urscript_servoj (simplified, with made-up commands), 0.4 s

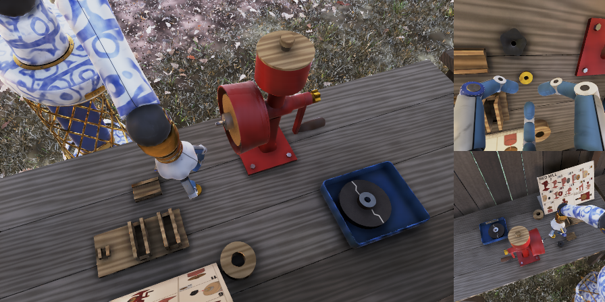R joints -11 51 -13 87 31 46 -57, 595 76 74, 2 20 -98, 79 60 14, 33, tips 0 -27 132, 20 12 130, -20 11 130. Torso joints 581. Base. Camera 917 -89 734, -40 36 -84, 67 74 -1
servoj([-0.1945, 0.8837, -0.2207, 1.5109, 0.5338, 0.7980, -0.9930])
rq_move(195)
set_thumb([0.000, -0.027, 0.132])
set_index([0.020, 0.012, 0.130])
set_middle([-0.020, 0.011, 0.130])
set_torso([0.581])
set_base([0.000, 0.000, 0.0000])

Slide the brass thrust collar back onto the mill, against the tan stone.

servoj([-0.3620, 0.9651, -0.3578, 1.4492, 0.4401, 0.7993, -0.8865])
rq_move(175)
set_thumb([0.000, -0.031, 0.133])
set_index([0.026, 0.015, 0.132])
set_middle([-0.026, 0.015, 0.133])
